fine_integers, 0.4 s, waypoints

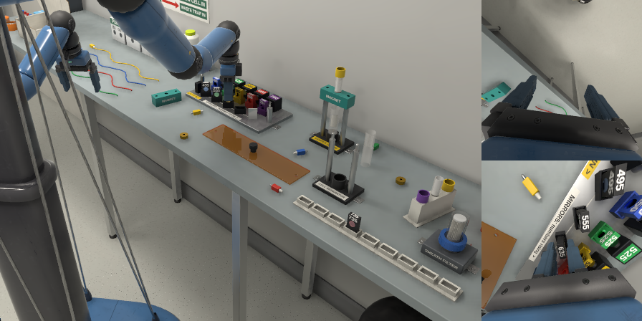R 635 -346 57, 0 0 -100, 99 10 0, 24. L 504 117 122, 15 -4 -99, 0 100 -4, 94. Base. Camera -876 -576 824, 82 10 -56, 13 -99 0
63513,-34635,5738,-21048,-23319,24,2366,50407,11716,12177,-5,29939,-545,9400,0,0,0

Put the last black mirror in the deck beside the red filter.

63346,-34792,7338,-21050,-23324,24,2395,50396,11717,12176,-5,29942,-547,9400,0,-2,-1
